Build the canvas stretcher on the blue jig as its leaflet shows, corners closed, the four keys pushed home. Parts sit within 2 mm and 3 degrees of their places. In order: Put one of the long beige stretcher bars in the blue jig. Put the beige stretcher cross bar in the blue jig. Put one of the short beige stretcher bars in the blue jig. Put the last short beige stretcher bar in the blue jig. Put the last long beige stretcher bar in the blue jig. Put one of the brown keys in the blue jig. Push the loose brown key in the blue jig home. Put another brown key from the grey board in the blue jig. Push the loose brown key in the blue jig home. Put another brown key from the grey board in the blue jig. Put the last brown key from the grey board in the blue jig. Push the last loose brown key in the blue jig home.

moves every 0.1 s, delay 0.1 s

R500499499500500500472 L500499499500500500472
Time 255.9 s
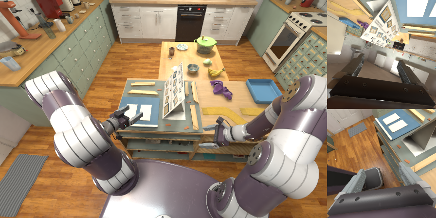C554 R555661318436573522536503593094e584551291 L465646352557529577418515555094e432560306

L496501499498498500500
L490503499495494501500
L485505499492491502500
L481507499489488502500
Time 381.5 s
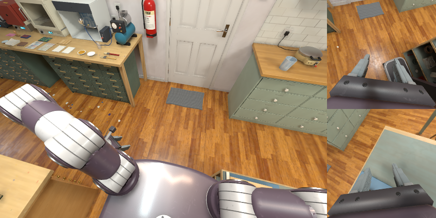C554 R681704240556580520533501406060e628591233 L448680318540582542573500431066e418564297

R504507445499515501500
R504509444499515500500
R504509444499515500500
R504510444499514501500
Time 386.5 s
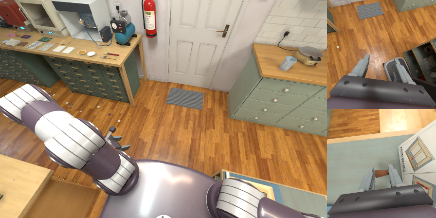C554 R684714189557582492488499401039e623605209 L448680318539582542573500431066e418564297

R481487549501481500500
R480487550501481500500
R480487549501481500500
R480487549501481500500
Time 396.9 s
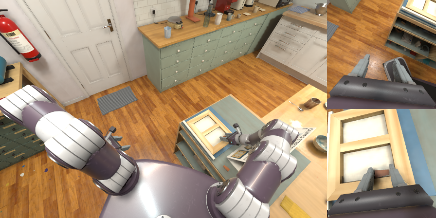C554 R614723346470582548585501552045e612611300 L448680318540582542573500431066e419564296

R499489500501501498500
R499493499503503496500
R499497499504505494500
R499499498504506493500
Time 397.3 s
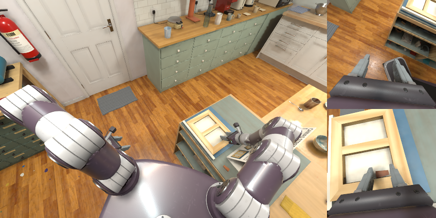C554 R614720346475582551587496549045e611607300 L448680318540582542573500431066e419564296

R500500498504506493500
R500500498503504495500
R499499498501502497540
R500499499501501499540
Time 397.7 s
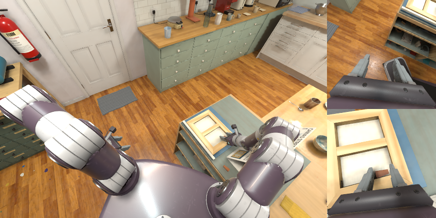C554 R614720346486581557589485543045e608606299 L448680318540582542573500431066e419564296

R500500499500500500540
R500499499500500500517
hold
hold
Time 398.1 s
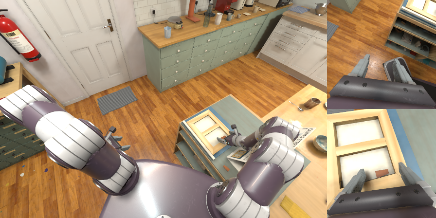C554 R613720346487581557589485542094e608606299 L448680318540582542573500431066e419564296

R504500501
R512503504
R515504505
R514501505
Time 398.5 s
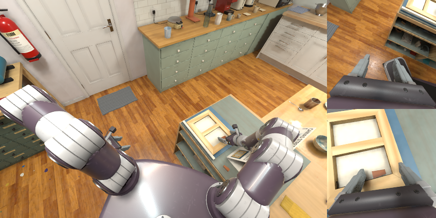C554 R617721347487581557589485542094e609607299 L448680318540582542573500431066e419564296

R512499505500500500500
R510499505
R508501505499498502500
R505501505498496505500
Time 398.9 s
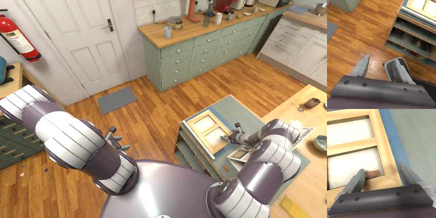C554 R621722350486581556589486543094e611609299 L448680318540582542573500431066e419564296

R503502504496495506500
R502502503496494506500
R502502503497494506500
R501501501497496504500
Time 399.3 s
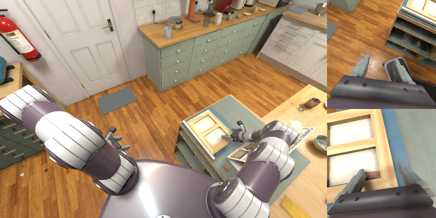C554 R623723352473582550586497551094e613613300 L448680317540582542573500431066e419564296

R500500500498498502500
hold
hold
R500499499501500500466
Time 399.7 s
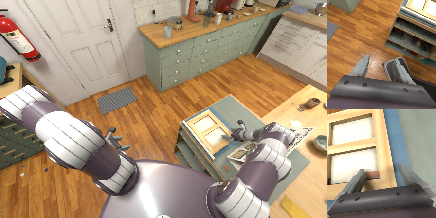C554 R623723352469583547585501553094e614616300 L448680317540582542573500431066e419564296

hold
hold
hold
hold
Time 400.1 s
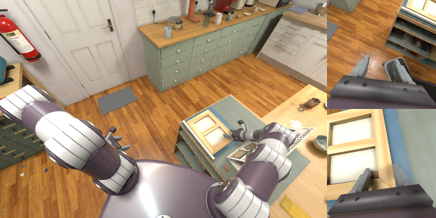C554 R623723352469582548585501553062e614616300 L448680317539582542573500431066e419564296

hold
R499499499500500500510
hold
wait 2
R501494499
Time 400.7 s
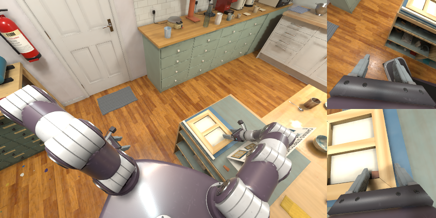C554 R623723352469582548585501553072e614616300 L448680317540582542573500431066e419564296

R501486498
R501482496
R503482493
R503486493
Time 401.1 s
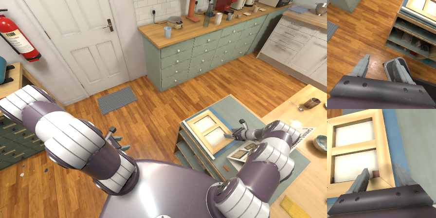C554 R624719351470582548585501553072e614611299 L448680317540582542573500431066e419564296

R502492495
R501496497
hold
hold
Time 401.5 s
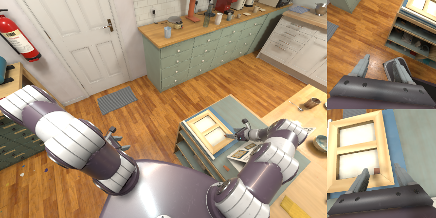C554 R625715350469582548585501553072e615607298 L448680318540582542573500431066e419564296

hold
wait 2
R500486497500501500500
R499471493500502500488
R497459486500504500500
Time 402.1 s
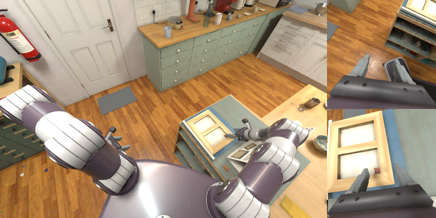C554 R625713349470582548585501552072e615605298 L448680317539582542573500431066e419564296

R496452480500505500500
R495450477500506500500
R496451477499506501500
R496451478499506501500
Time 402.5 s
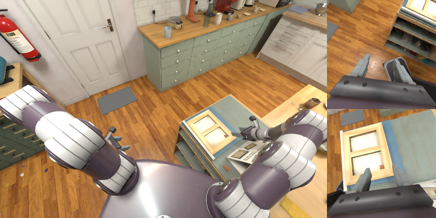C554 R624693342475582551589499546060e614584292 L448680317540582542573500431066e419564296

R497451477500506501500
R500452475500507501500
R503454472500508501500
R509458468500509501500
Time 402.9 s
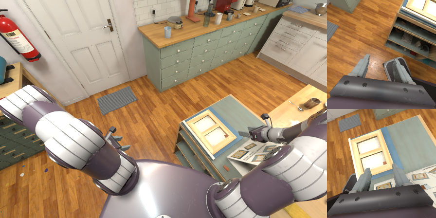C554 R624672332480582553593500536060e608563282 L448681318540582542573500431066e419564296

R515462466500509501500
R522469464501510501500
R529476462501511501500
R534483461501511501500
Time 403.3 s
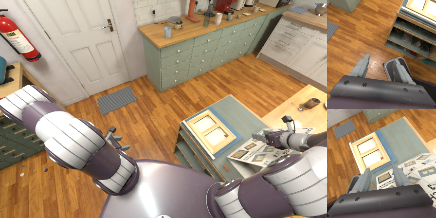C554 R630655318488581557598500521060e603550268 L448680318540582542573500431066e419564297

R537490462501511501500
R539496462501512500500
R541499463501512500500
R542502463502512499500
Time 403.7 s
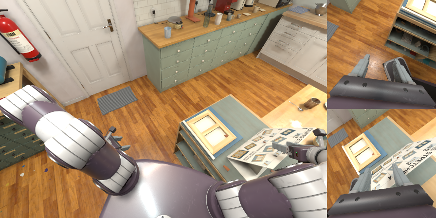C554 R646650301497580560600501504060e606549257 L448680318540582542573500431066e419564297

R541507464502512499500
R540514467501513500500
R540521470501514499500
R536531476501514499500
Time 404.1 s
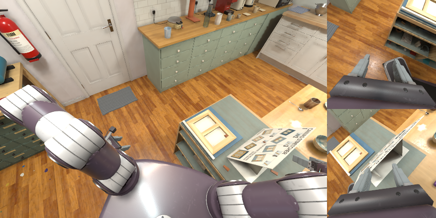C554 R664654286508578562599501486060e614555249 L448680318540582542573500431066e419564297

R531539483501513499500
R525545490501513499500
R519548496500512498500
R512551501500510498500
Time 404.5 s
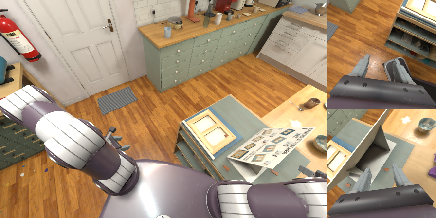C554 R678670278520577561594501467060e624570245 L448680318540582542573500431066e418564297

R508552506500509499500
R505551509500508499500
R502551510500507499500
R502549511500507499500
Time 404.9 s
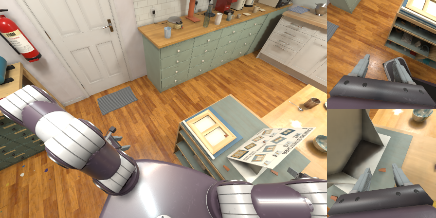C554 R682693280528577558589501455060e631588247 L448680318540582542573500431066e418564297

R502546510500507499500
R501535507499505499500
R500524505499504499500
R499514503
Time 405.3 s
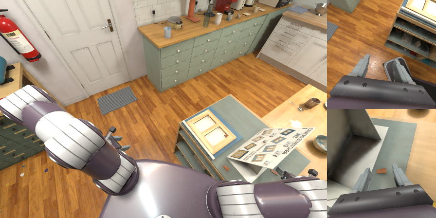C554 R682713284533577555585501448060e633606251 L448680318539582542573500431066e418564297

R499507502
hold
hold
R500499500
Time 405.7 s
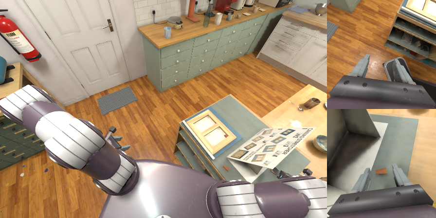C554 R683717285535577554584500446060e633610252 L448680318539582542573500431066e419564297

hold
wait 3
R499507504501501500487
R499516507
R499519507500501500500
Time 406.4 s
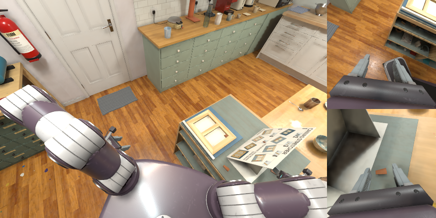C554 R683719286535577554584500445059e633611253 L448680318539582542573500431066e419564297

R499518504
R499515501
R499509500
R499503500
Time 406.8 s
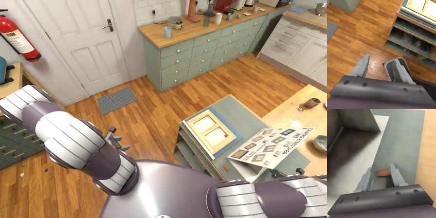C554 R682727288535577554583500445047e632620254 L448680318539582542573500431066e418564297

hold
hold
R500500500500500500460
R500500500500500500460
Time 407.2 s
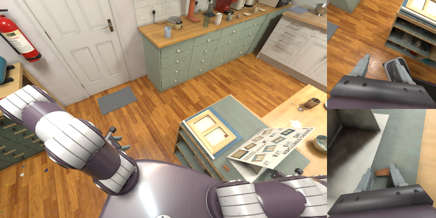C554 R682728288535577554583500445047e632621254 L448680318539582542573500431066e419564297

R500499499500501500462
hold
hold
hold
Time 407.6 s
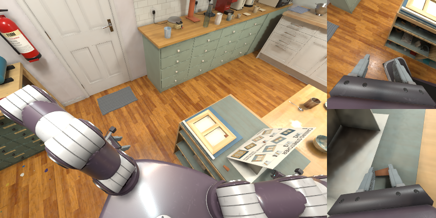C554 R682728288536577553583500444039e632621254 L448680318539582542573500431066e419564297

hold
hold
hold
R499500501
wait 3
R499486500
R497473498
R487467490500499500500
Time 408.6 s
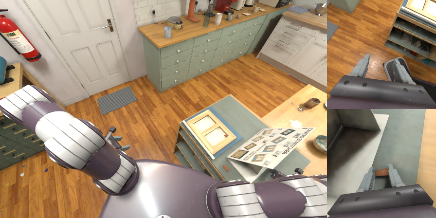C554 R682726288536577553583500444039e632618254 L448680318539582542573500431066e418564297

R476466481
R469469474
R464474471
R462476470
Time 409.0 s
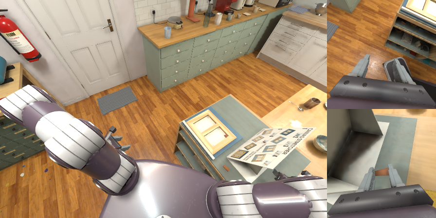C554 R674712281536576553583500444039e630602249 L448680318539582542573500431066e419564297

R462477470
R461477471500499501500
R460478473500498501500
R456478477500495500500
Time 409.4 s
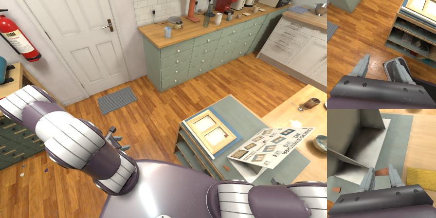C554 R657701268536576554583500444039e624589238 L448680318539582542573500431066e419564297

R454479484500493500500
R451482494500489501500
R449486504500485501500
R452491515500483501500
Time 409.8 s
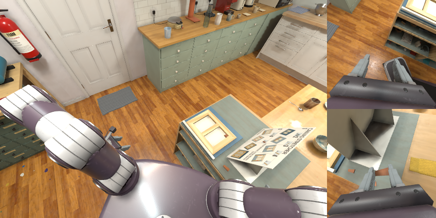C554 R637692261531576557588499453039e616579229 L448680318539582542573500431066e419564297

R457495523500481501500
R460498527500480501500
R461499529501481501500
R462499529501481501500
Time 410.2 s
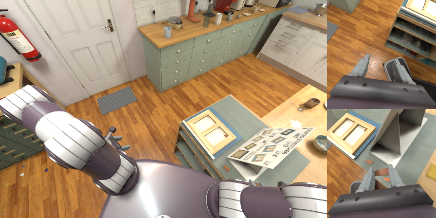C554 R618690269514577562598500479039e614576232 L448680318539582542573500431066e419564297

R462499529500481500500
R462500532500481500500
R461502536501481500500
R463503540501482500500
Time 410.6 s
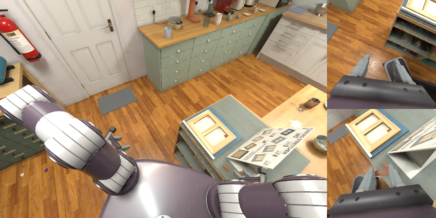C554 R602690283495577563600500507039e613576246 L448680318539582542573500431066e419564297

R466505543501484501500
R469507544501486501500
R472508546501487500500
R476509546501489500500
